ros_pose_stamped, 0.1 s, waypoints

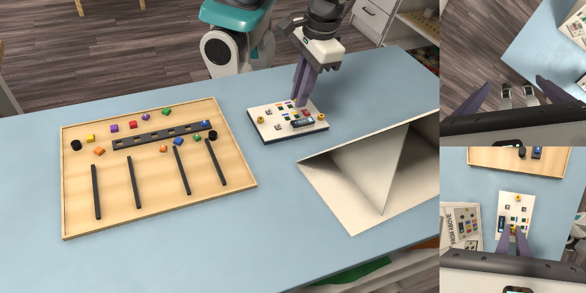R 289 -445 76, -1 0 -100, -67 74 0, 14. L 441 0 234, 0 0 -100, 0 -100 0, 128. Base. Camera 342 -1037 552, -25 60 -76, 91 41 3
right_pose: {position: {x: 0.2894, y: -0.4449, z: 0.0761}, orientation: {x: 0.359, y: -0.933, z: 0.000, w: 0.005}}
right_gripper: {position: 0.0144}
left_pose: {position: {x: 0.4408, y: 0.0002, z: 0.2338}, orientation: {x: -1.000, y: -0.001, z: 0.000, w: 0.000}}
left_gripper: {position: 0.1280}
base: {forward: 0.0000, left: 0.0000, turn_left: 0.000}

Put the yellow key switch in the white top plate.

right_pose: {position: {x: 0.2950, y: -0.4425, z: 0.0431}, orientation: {x: 0.361, y: -0.933, z: 0.000, w: 0.001}}
right_gripper: {position: 0.0080}
left_pose: {position: {x: 0.4408, y: -0.0003, z: 0.2338}, orientation: {x: -1.000, y: -0.001, z: 0.000, w: 0.000}}
base: {forward: -0.0003, left: 0.0001, turn_left: 0.000}
